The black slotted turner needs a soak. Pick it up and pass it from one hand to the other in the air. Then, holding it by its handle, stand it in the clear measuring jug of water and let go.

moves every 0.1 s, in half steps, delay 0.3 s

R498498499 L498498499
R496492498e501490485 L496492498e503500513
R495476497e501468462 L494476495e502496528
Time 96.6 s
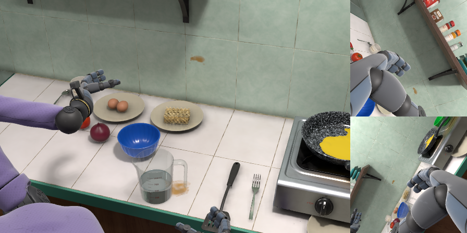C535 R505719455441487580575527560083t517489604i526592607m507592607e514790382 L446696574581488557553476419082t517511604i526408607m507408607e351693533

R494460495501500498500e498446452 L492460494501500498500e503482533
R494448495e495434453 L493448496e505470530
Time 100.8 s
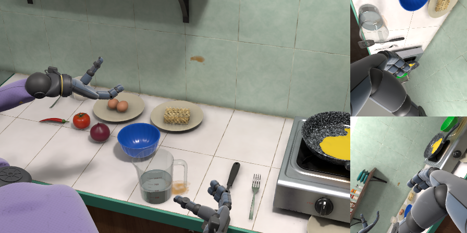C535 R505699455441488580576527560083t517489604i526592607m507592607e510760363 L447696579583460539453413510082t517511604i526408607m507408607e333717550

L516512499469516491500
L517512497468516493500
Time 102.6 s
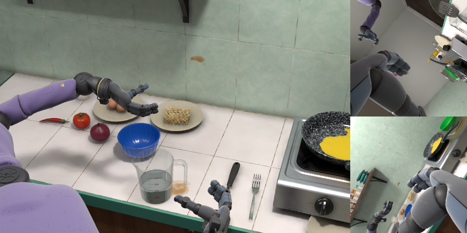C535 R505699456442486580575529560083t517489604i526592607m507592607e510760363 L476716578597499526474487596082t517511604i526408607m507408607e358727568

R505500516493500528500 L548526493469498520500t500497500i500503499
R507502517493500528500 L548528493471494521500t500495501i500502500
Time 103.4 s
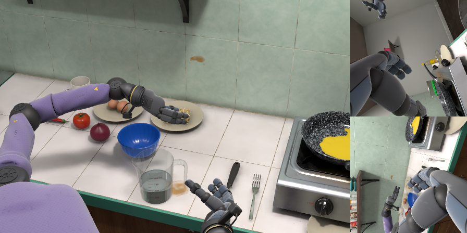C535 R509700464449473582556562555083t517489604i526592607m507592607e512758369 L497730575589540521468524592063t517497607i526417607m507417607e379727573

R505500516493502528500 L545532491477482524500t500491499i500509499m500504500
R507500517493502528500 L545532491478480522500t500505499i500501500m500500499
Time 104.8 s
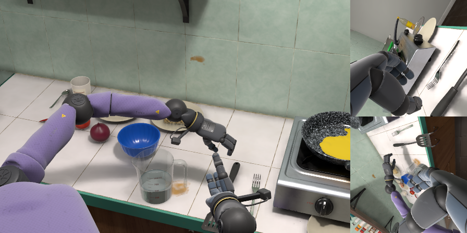C535 R516701480479463590493593537083t517489604i526592607m507592607e515751384 L531764570530593523410520539033t517483606i526434606m507434606e425713561

R503496508495502513500 L511538492500486513500
R501498507496502512500 L504536493500492509500
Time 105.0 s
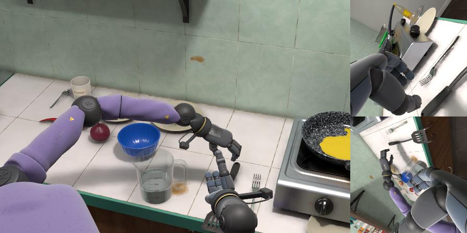C535 R517701481483463592486593534083t517489604i526592607m507592607e515750386 L534770570520595523406513531032t517483605i526435606m507435606e432713557

R500498504498502508500 L499530493
R497498501498500504500 L497516496
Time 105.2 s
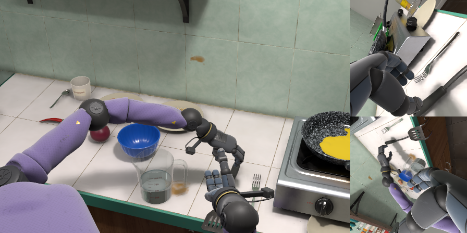C535 R517701482485464592482592533083t517489604i526592607m507592607e515750387 L535773569515596524404509527034t517485605i526435606m507435606e434714555

hold
R499498497500500500500
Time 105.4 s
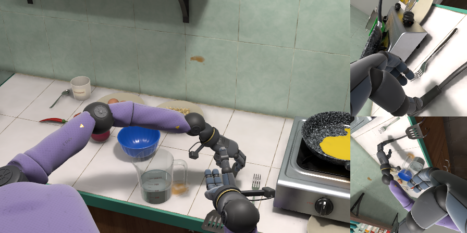C535 R518701483487464593478592532083t517489604i526592607m507592607e516749388 L535778568512596524403506524035t517485605i526435606m507435606e437715553

hold
hold
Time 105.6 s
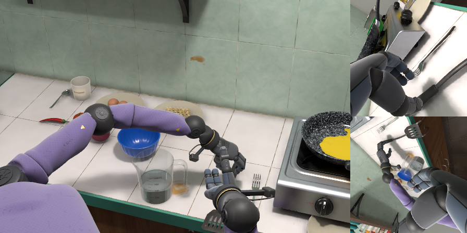C535 R518701483488465593477592532083t517489604i526592607m507592607e516749388 L535779568512596524403506524035t517485605i526435606m507435606e438716553

hold
R496496498 L496496496
R495494497e498504508 L494494495
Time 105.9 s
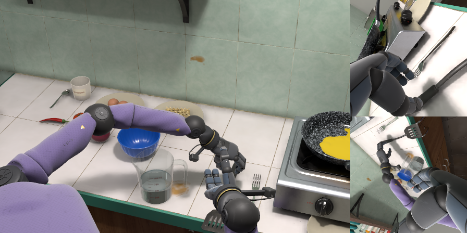C535 R518701483488465593477592532083t517489604i526592607m507592607e516749388 L535779568512596524403506524035t517485605i526435606m507435606e438716553

hold
hold
hold
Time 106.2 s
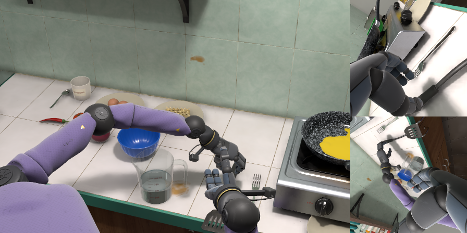C535 R518701483488465593477592532083t517489604i526592607m507592607e516749388 L535779568512596524403506524035t517485605i526435606m507435606e437716553

L496498498t500499500
L496502498t501489499i500507499m500503500
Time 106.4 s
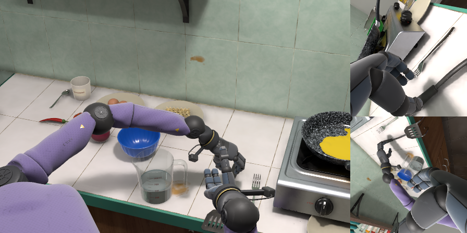C535 R518701483488465593477592532083t517489604i526592607m507592607e515749389 L535779568512596524403506524035t517485605i526435606m507435606e437716553

L497506496t500498500i500502500m500501500
L499508497t501486497i500510498m500505499
L499508497t500499500i500501500m500500501
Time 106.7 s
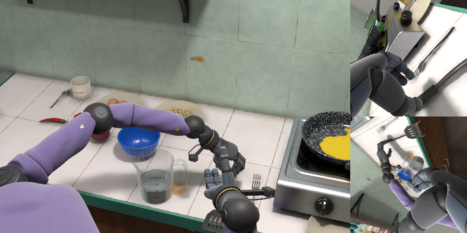C535 R518701483488465593477592532083t517489604i526592607m507592607e515749389 L535779568512596524403506524035t517485605i526435606m507435606e437716553

L497508496498500499500t501489498i500508499m500504500
L497508496t499507501i500498501m500498501
